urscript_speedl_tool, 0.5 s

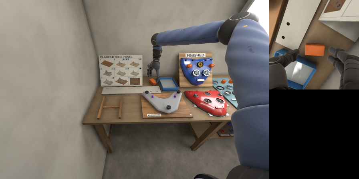R 187 521 818, -1 100 0, -44 0 90, 94, tips 0 -59 177, 15 57 178, -15 57 178. Base. Camera 597, 0 64 77, 100 0 0

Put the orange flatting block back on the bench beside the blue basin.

speedl(in_tool([0.091, -0.079, -0.149, 0.00, 0.00, 0.00]), a=5)
rq_move(96)
set_thumb([0.000, 0.000, 0.000])
set_index([0.000, 0.000, 0.000])
set_middle([0.000, 0.000, 0.000])
set_base([0.000, 0.000, 0.000])
